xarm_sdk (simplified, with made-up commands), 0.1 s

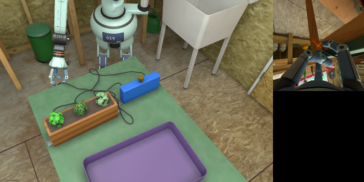R 461 -301 774, 61 -12 -78, 68 59 44, 31, tips 0 29 102, 18 10 147, -18 11 146. Base. Camera 1308 81 1723, -64 5 -77, 3 100 4
arm.set_servo_cartesian([461.3, -301.2, 774.0, 150.6, 26.1, 117.1])
arm.set_gripper_position(186)
arm.move_thumb(0.0, 28.7, 102.3)
arm.move_index(18.2, 10.1, 146.7)
arm.move_middle(-18.1, 10.8, 146.5)
base.move(0.0, 0.0, 0.0)

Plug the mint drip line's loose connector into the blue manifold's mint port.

arm.set_servo_cartesian([465.6, -300.3, 769.8, 150.5, 26.2, 117.1])
arm.set_gripper_position(183)
arm.move_thumb(0.0, 28.6, 102.4)
arm.move_index(18.3, 10.1, 146.7)
arm.move_middle(-18.2, 10.8, 146.4)
base.move(0.1, 0.1, 0.0)
